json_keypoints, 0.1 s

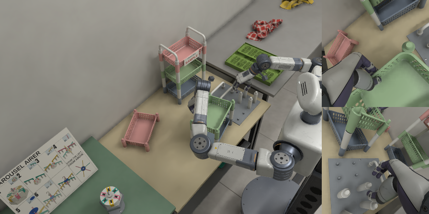R 462 -289 126, 0 0 -100, 76 65 0, 45, tips 15 17 124, 23 77 126, 6 76 125, -10 41 65, -22 39 60. L 570 13 170, -41 1 -91, -91 0 41, 0, tips 15 -36 124, 21 -51 126, 4 -50 126, -12 -47 121, -28 -48 109. Base. Camera 38 945 1508, 43 -48 -77, -81 -58 -9
{"right": {"points": [462.1, -289.1, 245.9, 437.3, -310.5, 125.9, 487.1, -268.5, 125.8], "thumb": [15.3, 16.7, 124.1], "index": [23.5, 77.2, 125.8], "middle": [6.0, 76.5, 125.5], "ring": [-9.7, 40.7, 65.5], "little": [-21.5, 39.4, 59.6]}, "left": {"points": [619.4, 11.5, 278.8, 560.7, 12.6, 173.7, 578.9, 12.6, 165.4], "thumb": [15.4, -36.2, 124.4], "index": [21.0, -51.2, 125.9], "middle": [4.2, -50.2, 125.9], "ring": [-12.5, -47.0, 121.1], "little": [-27.9, -48.4, 109.3]}, "base": [0.0, 0.0, 0.000]}

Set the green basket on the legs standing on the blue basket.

{"right": {"points": [461.7, -289.2, 246.0, 436.9, -310.7, 126.0, 486.9, -268.5, 125.9], "thumb": [15.4, 16.2, 124.1], "index": [23.5, 77.1, 125.8], "middle": [6.0, 76.4, 125.5], "ring": [-9.7, 40.8, 64.7], "little": [-20.9, 39.5, 59.1]}, "left": {"points": [612.7, 11.3, 279.2, 559.1, 12.3, 171.3, 577.6, 12.3, 164.0], "thumb": [16.3, -49.0, 120.2], "index": [20.4, -44.5, 123.4], "middle": [4.4, -47.6, 124.5], "ring": [-12.2, -45.6, 120.4]}}
